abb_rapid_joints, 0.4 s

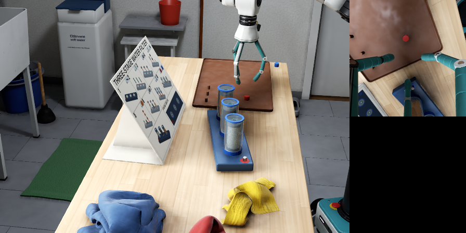R joints 126 51 -120 110 -74 78 127, 472 -183 934, 0 1 -100, -27 96 1, 67, tips 0 -40 200, 35 20 199, -34 20 199. Torso joints 281. Base. Camera 1021 1438 1642, -16 -88 -46, -98 18 0
MoveAbsJ [126.1,50.5,-120.4,110.3,-74.1,77.9,127.3], vmax, fine, tool0;
g_MoveTo 66.6;
Set_thumb [0.0,-39.7,199.7];
Set_index [34.6,19.6,199.5];
Set_middle [-34.3,19.9,199.4];
Set_torso [281.3];
Set_base [0.0,0.0,0.0];

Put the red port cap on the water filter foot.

MoveAbsJ [122.9,58.4,-124.1,116.2,-81.4,74.8,122.9], vmax, fine, tool0;
g_MoveTo 66.8;
Set_thumb [0.0,-39.6,199.8];
Set_index [34.9,19.8,199.5];
Set_middle [-34.4,20.6,199.4];
Set_base [-0.1,-0.1,0.0];
